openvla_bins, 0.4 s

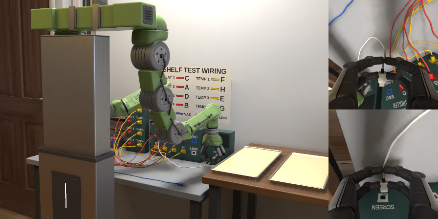R 239 259 1804, 5 97 25, -87 -8 48, 0, tips 19 -6 130, 18 8 131, -18 15 129, -18 -13 130. L 13 140 1801, 10 98 20, -45 -13 88, 0, tips 18 9 130, 18 -5 131, -18 -16 129, -18 12 130. Base. Camera 1351, 1 -99 -14

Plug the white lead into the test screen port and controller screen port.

134 128 135 128 128 128 0 128 128 128 128 127 127 128 126 127 128 129 127 128 128 128 128 128 128 0 128 128 128 128 128 128 128 128 128 128 128 128 128 128 128
